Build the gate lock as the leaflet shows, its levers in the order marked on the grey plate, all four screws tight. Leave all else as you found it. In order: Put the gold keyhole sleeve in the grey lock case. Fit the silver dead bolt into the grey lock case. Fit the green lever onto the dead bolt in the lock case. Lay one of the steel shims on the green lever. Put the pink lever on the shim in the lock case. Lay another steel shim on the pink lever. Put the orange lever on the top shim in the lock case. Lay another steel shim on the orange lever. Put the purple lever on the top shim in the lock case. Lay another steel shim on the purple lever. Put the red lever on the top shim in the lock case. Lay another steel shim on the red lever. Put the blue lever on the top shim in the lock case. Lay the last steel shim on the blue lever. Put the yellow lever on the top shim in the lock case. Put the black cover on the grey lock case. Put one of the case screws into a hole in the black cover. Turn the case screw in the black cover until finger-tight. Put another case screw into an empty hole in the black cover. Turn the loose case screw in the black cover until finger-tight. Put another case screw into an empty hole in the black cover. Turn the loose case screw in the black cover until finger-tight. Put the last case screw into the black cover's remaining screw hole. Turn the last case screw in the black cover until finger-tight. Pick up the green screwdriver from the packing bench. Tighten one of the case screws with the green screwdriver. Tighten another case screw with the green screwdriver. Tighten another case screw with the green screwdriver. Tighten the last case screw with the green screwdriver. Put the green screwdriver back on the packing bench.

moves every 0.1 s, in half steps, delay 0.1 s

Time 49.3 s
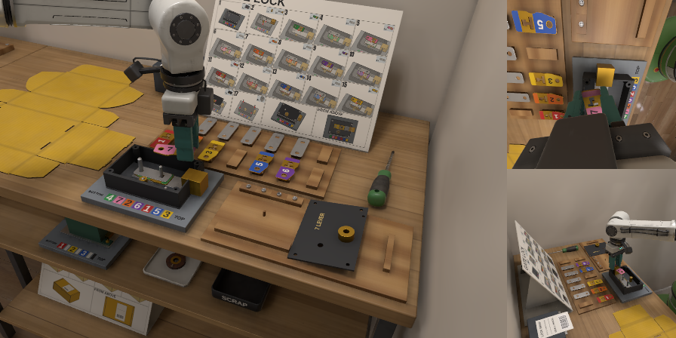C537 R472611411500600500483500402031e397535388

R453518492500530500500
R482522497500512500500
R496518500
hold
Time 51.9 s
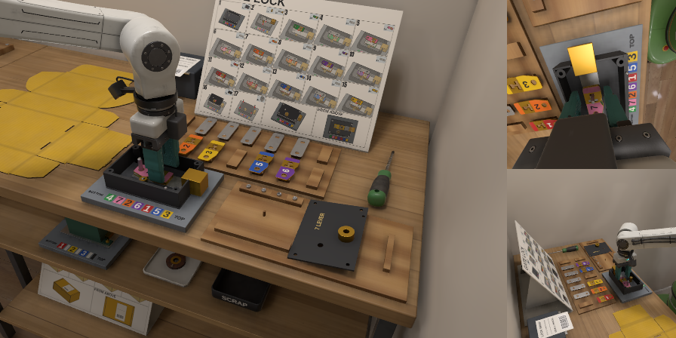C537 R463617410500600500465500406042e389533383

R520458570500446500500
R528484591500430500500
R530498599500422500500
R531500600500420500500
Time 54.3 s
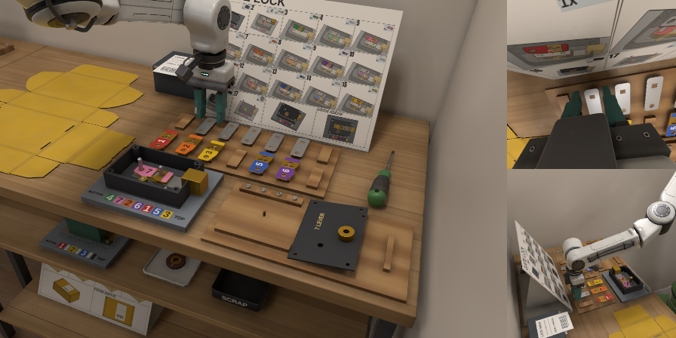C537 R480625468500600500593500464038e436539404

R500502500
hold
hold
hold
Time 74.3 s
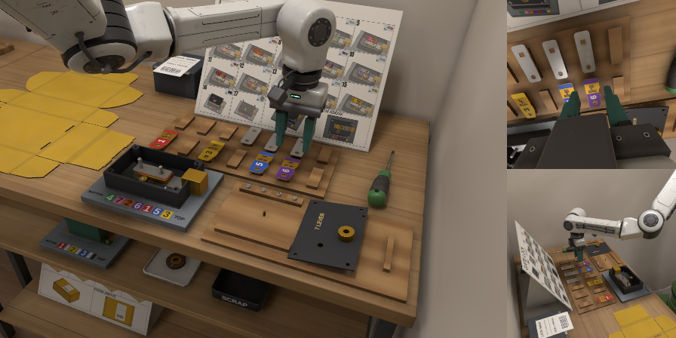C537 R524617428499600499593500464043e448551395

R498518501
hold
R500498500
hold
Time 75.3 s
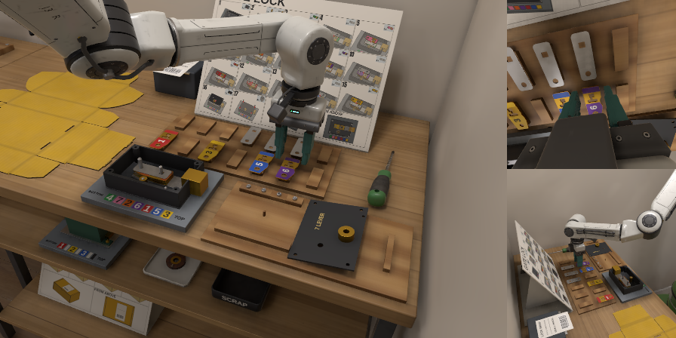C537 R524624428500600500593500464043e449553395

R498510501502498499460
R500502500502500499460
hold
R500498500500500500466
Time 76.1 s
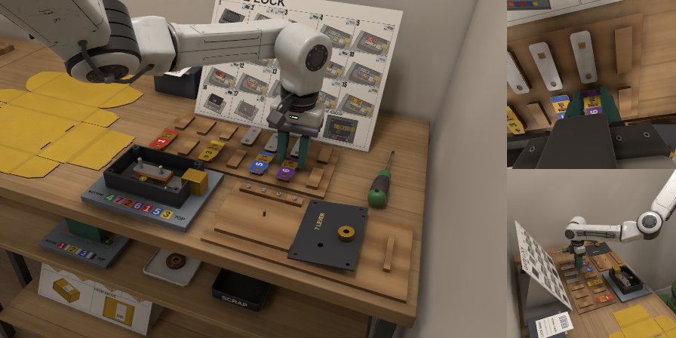C537 R524626428500600500594500465031e449553394

R482428494500512500500
R464420487498526501500e450478514
R431444479498550501500e422482506
R402478471498572501500e398490490
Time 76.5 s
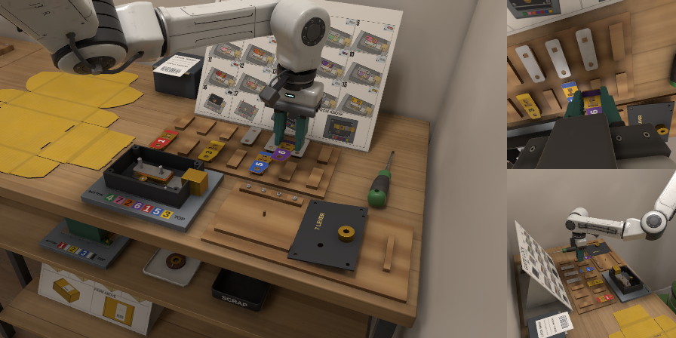C537 R519611427500600501588500452031e438549396

R386496464498584501500e385492477
R385500463498586501500e384482475
R385502463498586501500e386472472
R384502464498586501500e388462471
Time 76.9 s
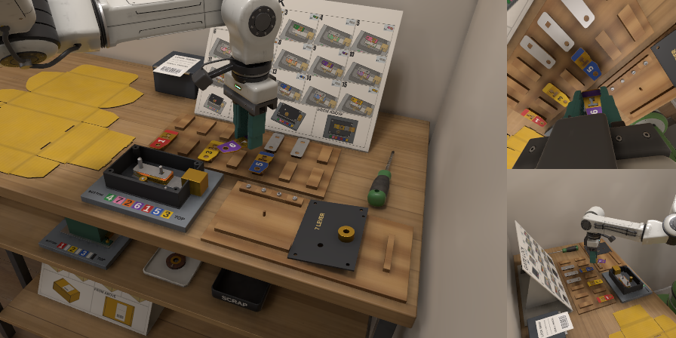C537 R499610421501600501553500415031e420548393

R384500464500586500500e390454467
R388502463500584500500e398448464
R400504468498574501500
R419508475498560501500
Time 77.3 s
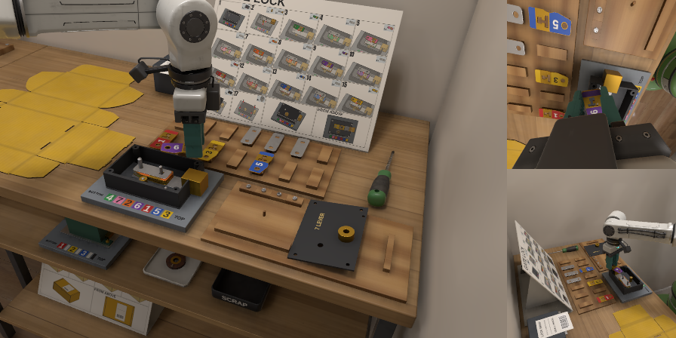C537 R472610412501600501487501401031e393536384

R451518486498536501500
R479526492500516500500
R496520498
hold
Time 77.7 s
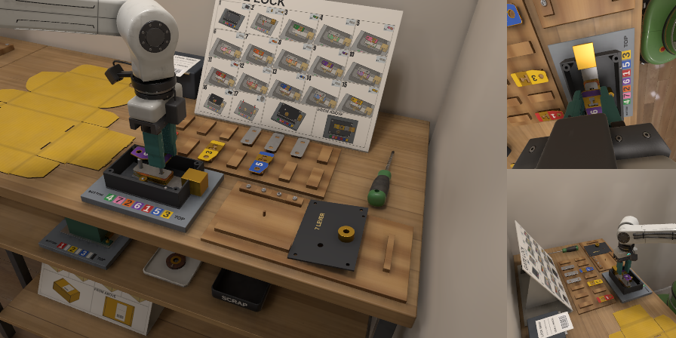C537 R463614409501600500464500407031e388534381

hold
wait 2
R500506500
R499514498499500498500
R499520498
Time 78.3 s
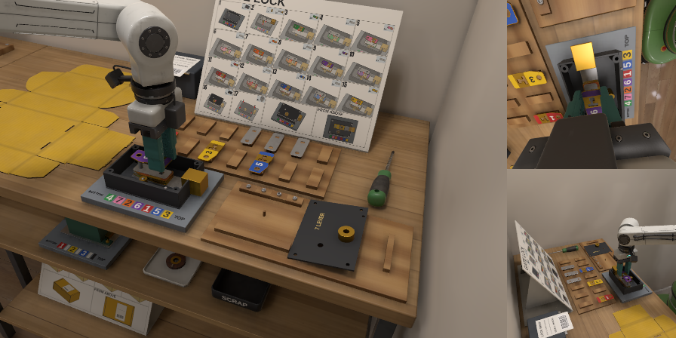C537 R463615409501600500464500407031e388534380

R499522498
R500522500
R500520500500500500511
hold
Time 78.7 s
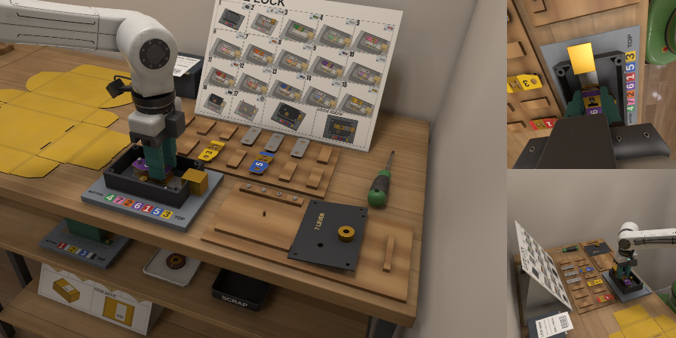C537 R463620409501600500464500407031e389536379

hold
hold
R500500500
hold
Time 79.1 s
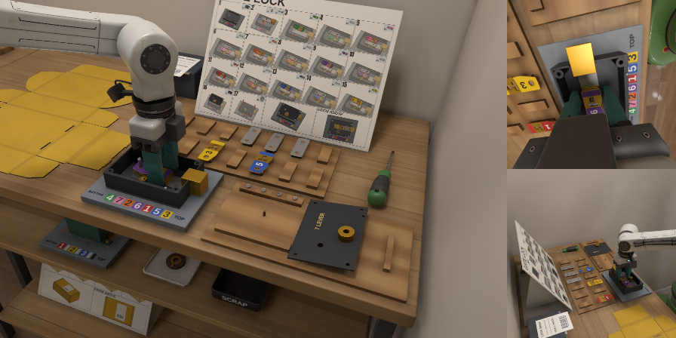C537 R463622409501600500464500407042e389537379

hold
hold
R500480500
R504458502500498500496
R520446521500480500500
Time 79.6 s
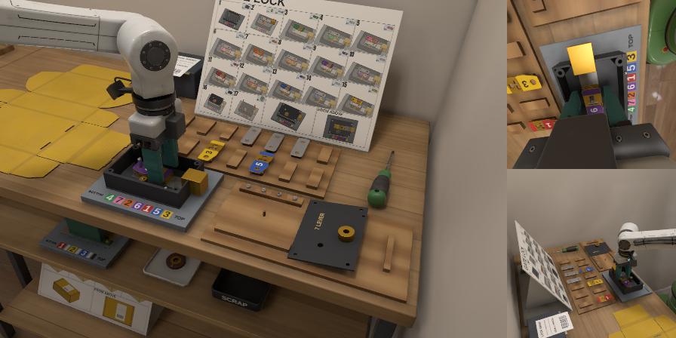C537 R463617410501600500465500406042e389535380

R539448544498460501500
R557466566498442501500
R567488578500428500500
R572500582501422502500
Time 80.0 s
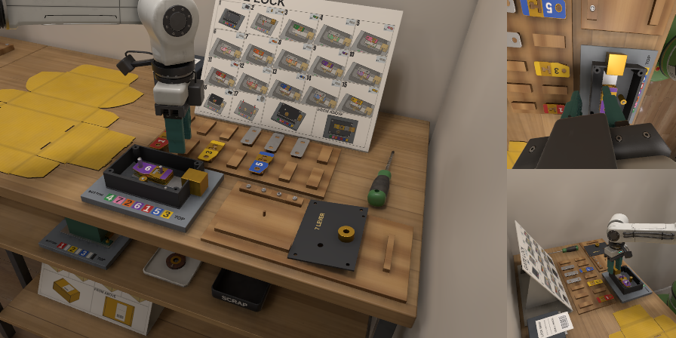C537 R474610422501600499504499400038e399539387

R573500584501422502500e590518548
R575500583501422502500e592508547
R573500584501422502500e596504544
R573502584503422501500e598498541
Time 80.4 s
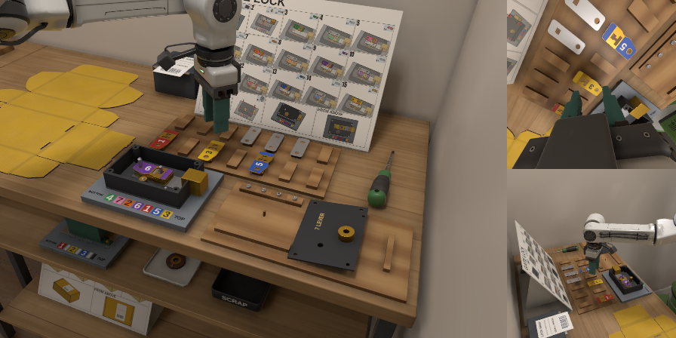C537 R489610440500600499557499418038e419541397

R571502585503424501500e601490539
R567506578502430499500e603488533
R558516568502438499500e596486526
R537536545503460501500
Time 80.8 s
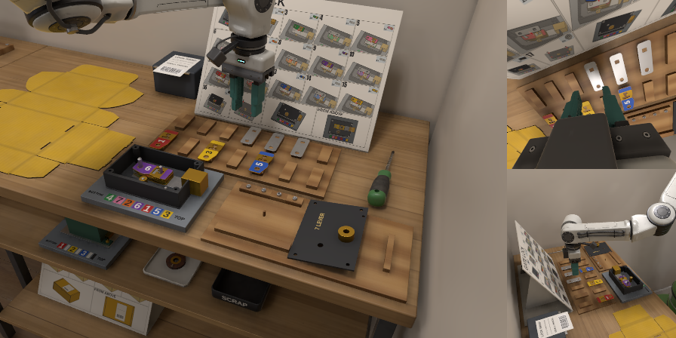C537 R503612456500600499590499457038e441539404

R516552523503482501500
R504552507
R499536503
R498518501
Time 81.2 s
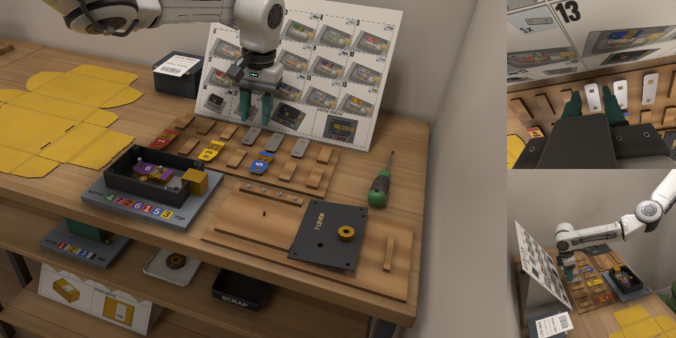C537 R506622459500600499593500464038e448541403

R498506501
hold
hold
R500506500
R500514500
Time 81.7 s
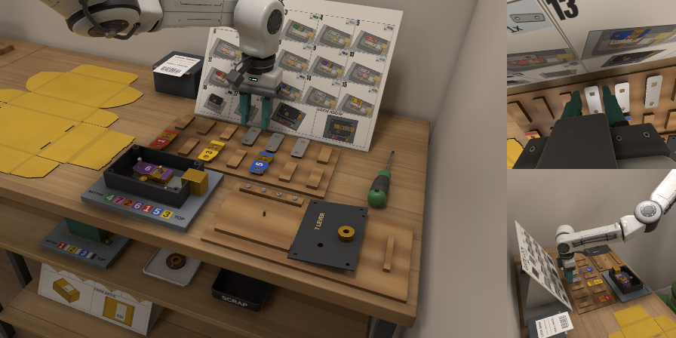C537 R506623459500600500593500464038e448541403

R502518499500498500500
R500516500500498500462
R500510500
hold
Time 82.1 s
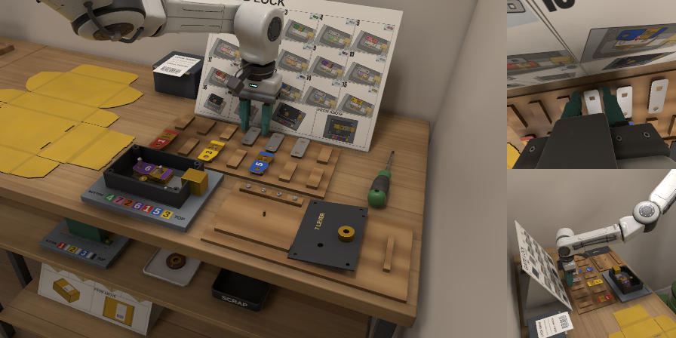C537 R506626459500600500594500465037e450542403

hold
hold
hold
R497496499
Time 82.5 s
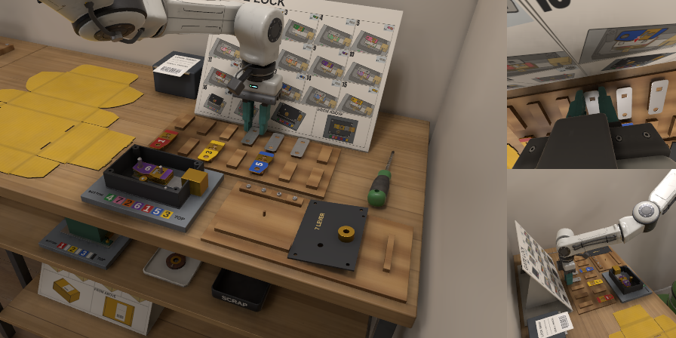C537 R506626459500600500594500465025e451542403

R497476499
R496452498500502500500
R490426487500512500500
R476418473500526500500e430484505
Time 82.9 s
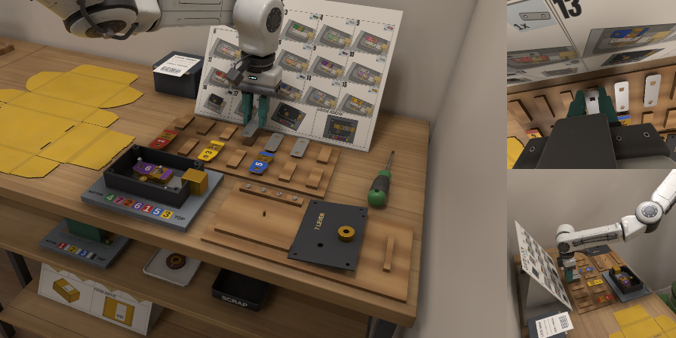C537 R505617458500600500592500462025e444541403

R452444445500550500500e408496491
R432478420498572501500e392510473
R422498407498584501500e388516459
R421500406498586501500e393508456
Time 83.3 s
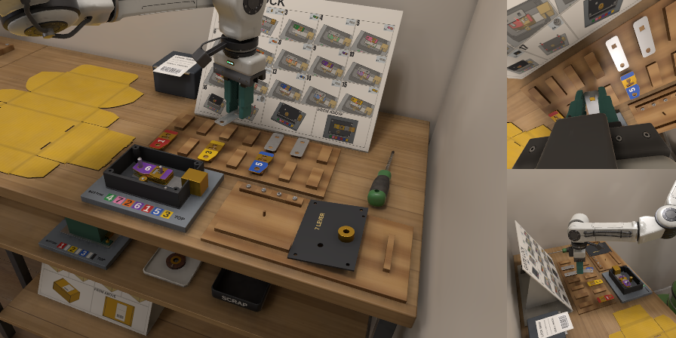C537 R494610446500600501571501430025e429541401

R421500406498586501500e396496454
R420502404498588501500e401486453
R421502406497586502500
R422502407497584502500
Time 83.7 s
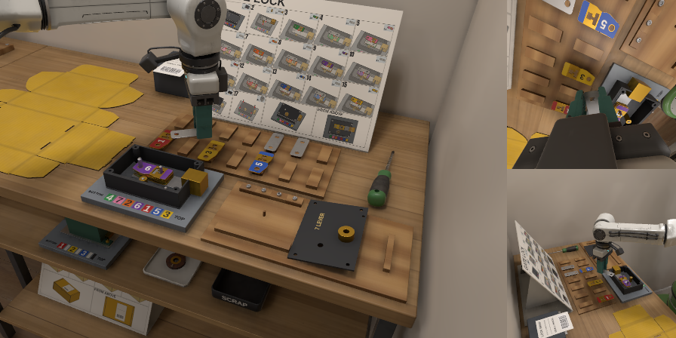C537 R475610424500600501509501400025e401539388

R431504418497574499500
R443508434497562499500
R466518460498538501500
R487526482498516501500
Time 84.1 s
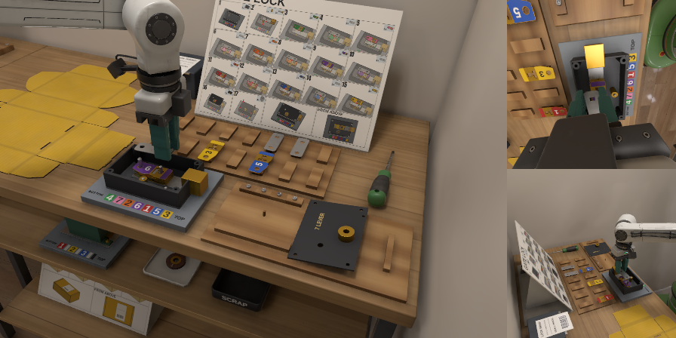C537 R464612410500600500466500406025e389534381

R497520495
R499508498500502500500
hold
hold
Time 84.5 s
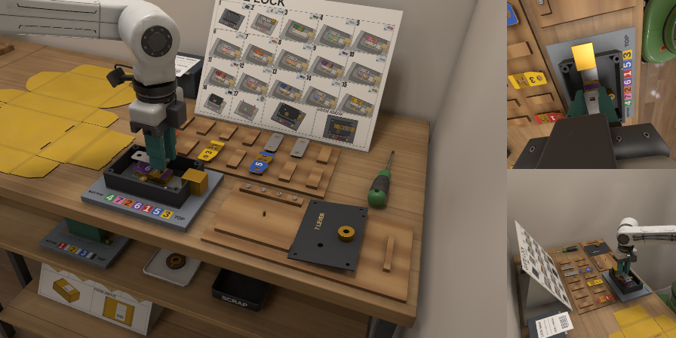C537 R463615410500600500464500407025e389535380

hold
R500504500501500502500
R498512501
R500518500499500503500
R500520500
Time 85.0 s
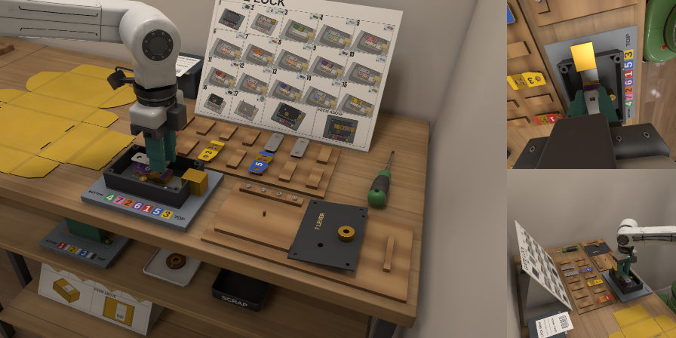C537 R463617410499600500464499407025e390536380

R500520500
R500516500500500500515
R500510500
hold
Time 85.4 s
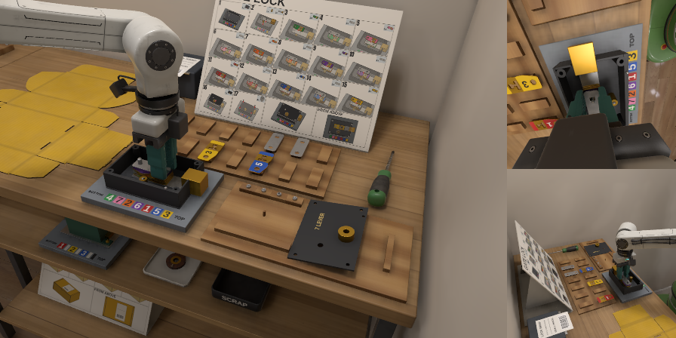C537 R463621410498600500464499407028e391538380

hold
hold
hold
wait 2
R500474500500498500500
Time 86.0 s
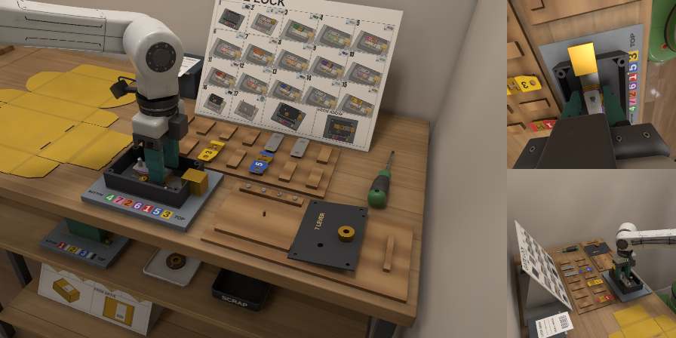C537 R463621410498600500464499407040e391538380

R500452504500492500503
R496448528500470500500
R495460553502444499500
R494476570502424499500e513512506
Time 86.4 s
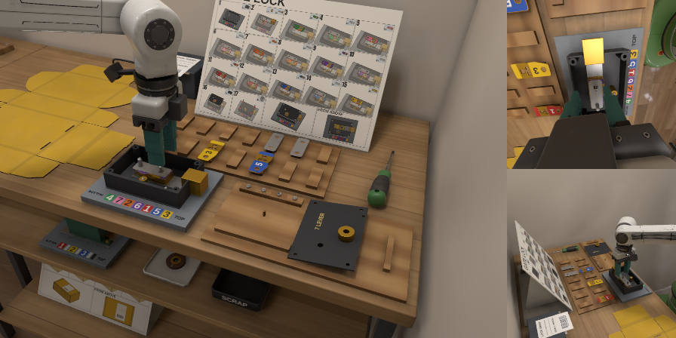C537 R462611416499600500485500401043e390536381

R494492574499416498500e522518510
R493498580499414498500
R493500580502414499500
R493500580503414501500
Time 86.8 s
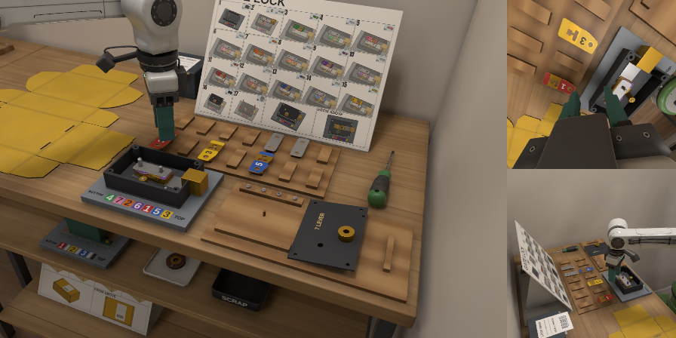C537 R461610430500600499539499408043e394539383

R492500578501416502500
R492502575503418501500
R493508568503424501500e535504523
R494532548502446499500
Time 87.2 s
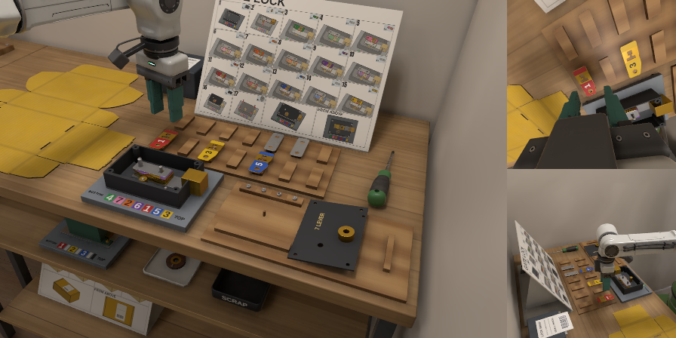C537 R459611448500600500588500453043e404543388

R496554528502470499500
R500556512
R500542504
R500522500
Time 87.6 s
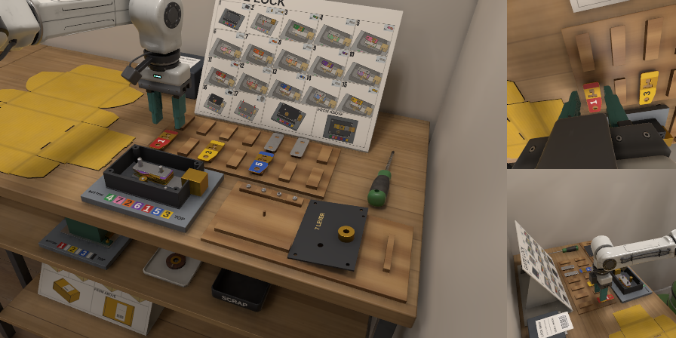C537 R459620452500600500594500465043e408545388

hold
hold
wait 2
R500508500
R499518498
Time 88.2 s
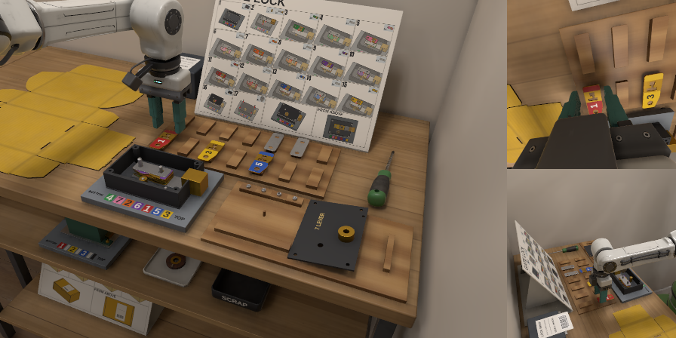C537 R459622452500600500594500465043e409547388

R501520497500498500500
R500516500500498500460
R500508500500500500460
R500502500500500500460
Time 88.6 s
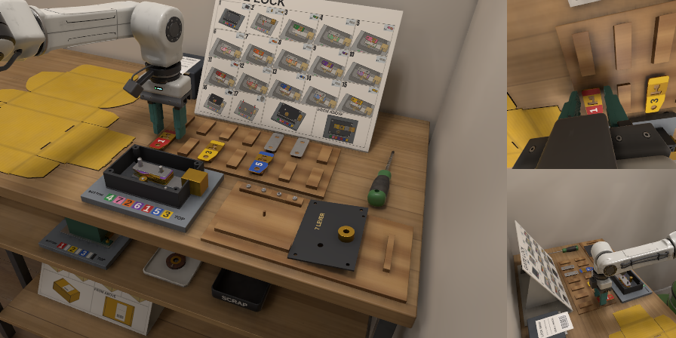C537 R459626452500600500594500465043e410548387

hold
hold
R500500500501500502462
hold
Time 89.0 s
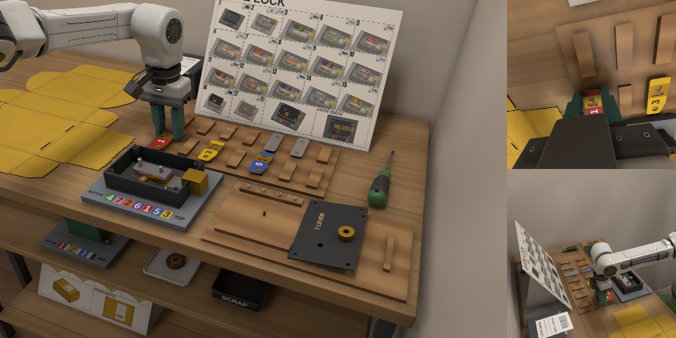C537 R459626452500600500594500465032e410548387

hold
R500496500
R500476500
R501452497500502500500e483480506
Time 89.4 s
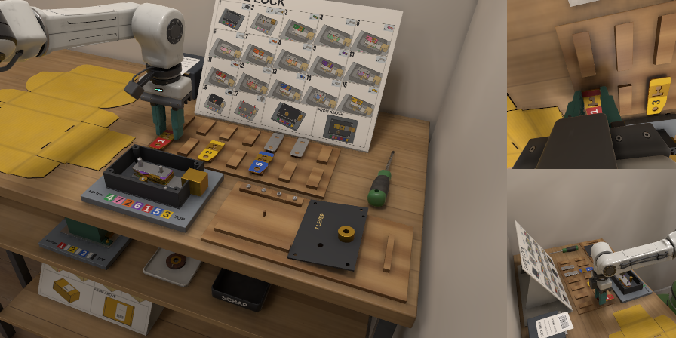C537 R459626452500600500594500465031e410548387

R500428488499512498500e471470506
R501418476497526499500
R504442453498552501500
R507478432500572500500
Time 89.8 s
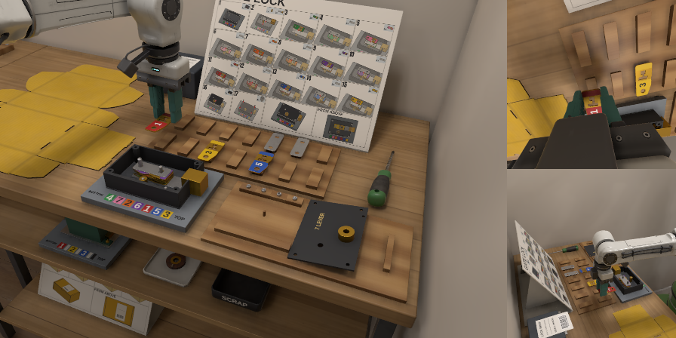C537 R459613449500600500590500457031e404543388

R508498422500582500500e459492476
R507500420498584501500e462486481
R507500420498586501500e466484483
R507500420497586499500e467480485
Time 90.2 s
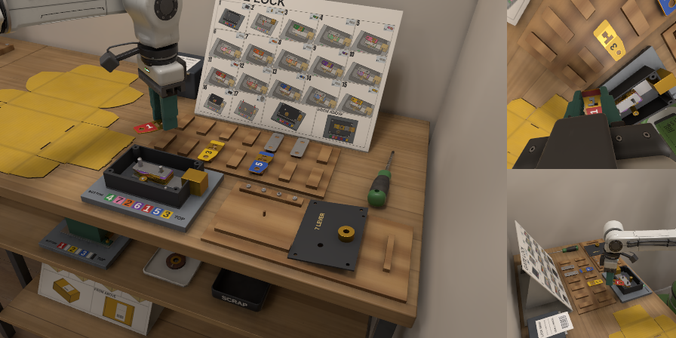C537 R461610434499600501553501415031e396541383

R508500422497584499500e470476490
R509500424500580500500e475476494
R507502432500572500500
R504506446500560500500
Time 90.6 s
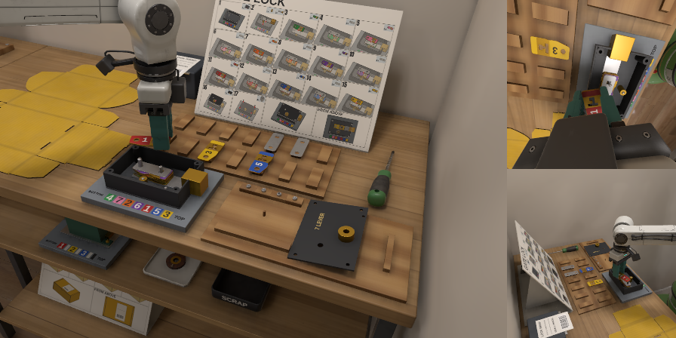C537 R462610417500600501494501400031e390536381

R503518467497536499500
R501526486498516501500
R500520496500504500500
hold
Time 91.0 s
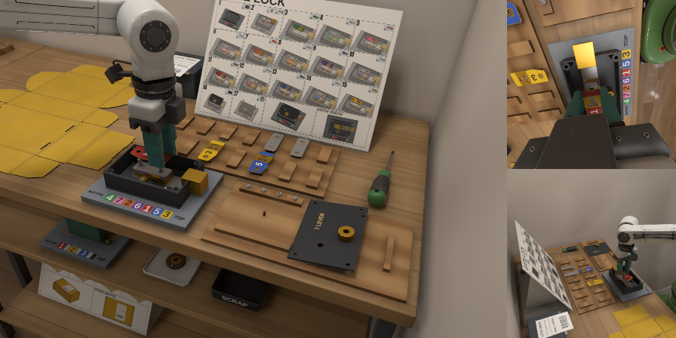C537 R463614410500600500465500406031e388535380

hold
hold
R501504502499500503500
R501510502
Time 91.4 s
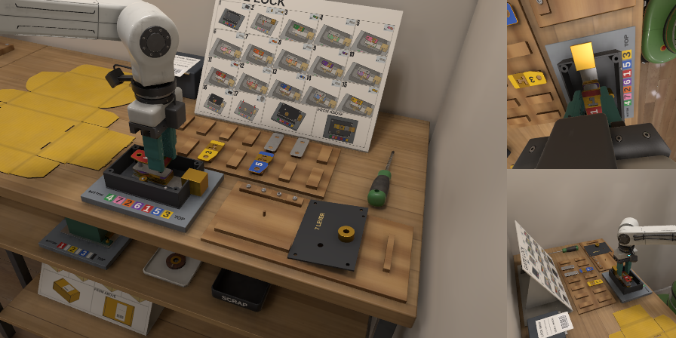C537 R463615409500600500464500407031e388535380

R500518500
R499520498
R500518500
R500516500500500500511
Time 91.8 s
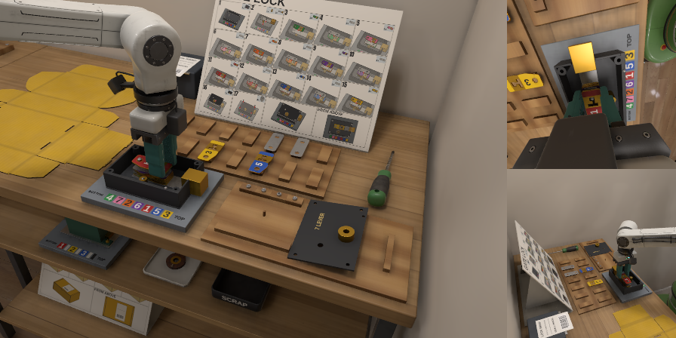C537 R463619410499600500464499407031e390537380

hold
hold
hold
R500500500
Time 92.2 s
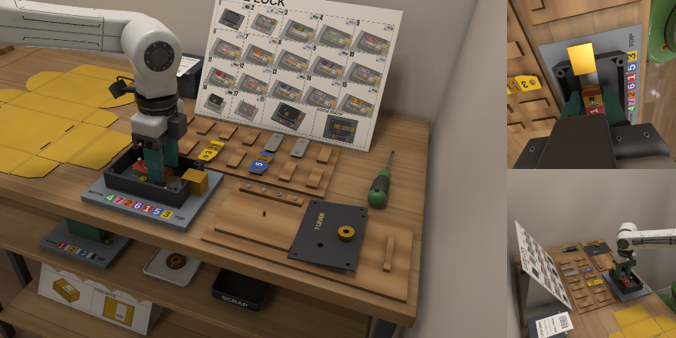C537 R463620410499600500464499407042e390538380

hold
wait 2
R502480499
R507460503500494500496
R528450523500476500500
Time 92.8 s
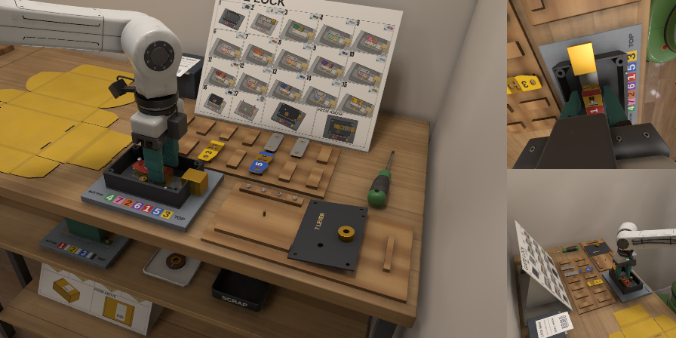C537 R463618410499600500465499406042e390536380

R554454542500456500500
R576472559500438500500
R587490569500428500500
R594500572500426500500e599528547
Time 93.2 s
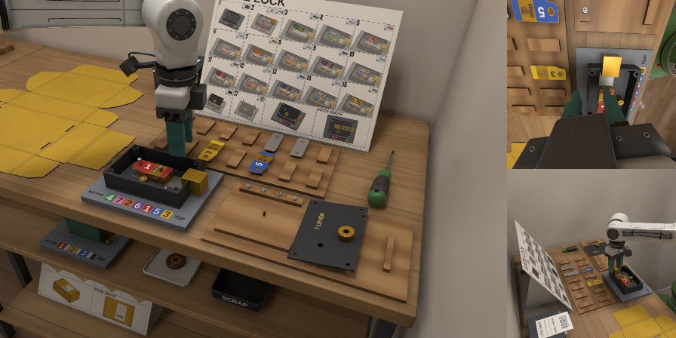C537 R475610419499600499499499400038e403541389

R595502573502424499500e601518546
R593500574502424499500
R592500573503424501500
R592500573503424501500
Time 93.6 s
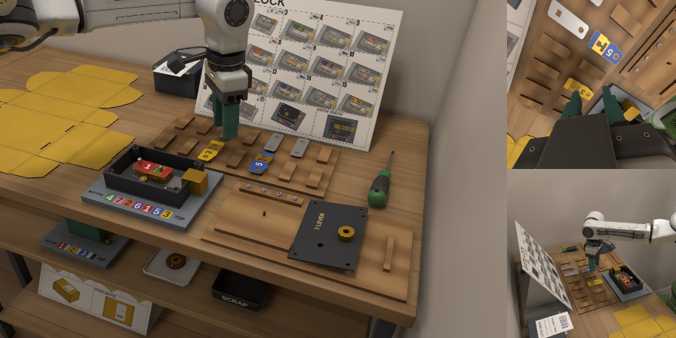C537 R495610435500600499552499415038e426544398

R592502573503424501500
R587508569503430501500e609480529
R576518559503440498500e601478522
R549536541503460498500
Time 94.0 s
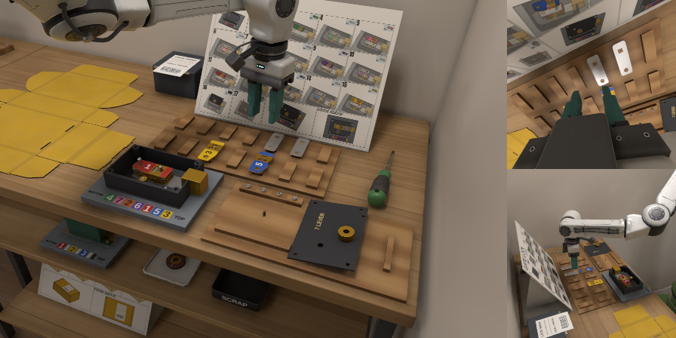C537 R514612449499600499588500453038e449540404

R520552521502482499500
R504550507503494501500
R499536503
R498518501
